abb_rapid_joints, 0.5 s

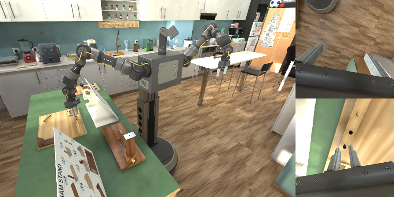R joints 57 139 -139 92 -17 23 -161, -222 -676 937, 0 0 -100, 45 -89 1, 22. L joints -4 129 12 129 -67 33 142, 344 454 1190, 0 0 -100, 0 100 0, 110. Torso joints 794. Base. Camera 945 -859 1638, -68 55 -48, 62 78 1
T_ROB_R: MoveAbsJ [57.2,139.4,-139.4,91.6,-17.3,22.8,-160.6], vmax, fine, tool0;
T_ROB_R: g_MoveTo 21.6;
T_ROB_L: MoveAbsJ [-4.3,129.4,12.3,128.8,-67.0,33.4,141.7], vmax, fine, tool0;
T_ROB_L: g_MoveTo 110.0;
Set_torso [794.3];
Set_base [0.0,0.0,0.0];

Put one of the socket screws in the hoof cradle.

T_ROB_R: MoveAbsJ [58.1,138.8,-140.2,90.8,-17.6,22.7,-160.2], vmax, fine, tool0;
T_ROB_L: MoveAbsJ [-4.3,129.4,12.2,128.8,-67.0,33.4,141.7], vmax, fine, tool0;
Set_base [0.2,0.0,0.0];
